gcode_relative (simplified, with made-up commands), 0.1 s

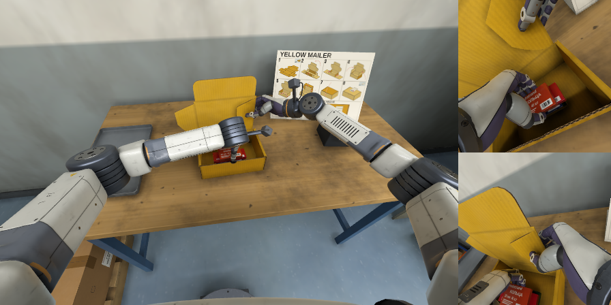R 680 -89 161, -11 86 -50, 99 13 0, 2, tips 15 45 119, 20 62 124, 4 62 123, -13 62 121, -27 65 109. L 590 -26 57, 0 0 -100, -99 -14 0, 49, tips 15 -15 124, 21 -79 125, 4 -79 125, -13 -79 121, -27 -75 109. Base. Head -2 49. Camera 127 -4 580, 66 -2 -75, -3 -100 0

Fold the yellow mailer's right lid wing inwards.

T1 G91 G1 X-1.5 Y-1.9 Z0.2 A0.0 B0.0 C0.0 S0.0
T1 M100 (thumb) -1.1 -7.0 3.2
T1 M100 (index) -0.1 7.0 2.1
T1 M100 (middle) 0.0 2.9 1.1
T1 M100 (ring) 0.0 1.0 1.0
T2 G91 G1 X0.0 Y0.0 Z0.0 A0.0 B0.0 C0.0 S34.2
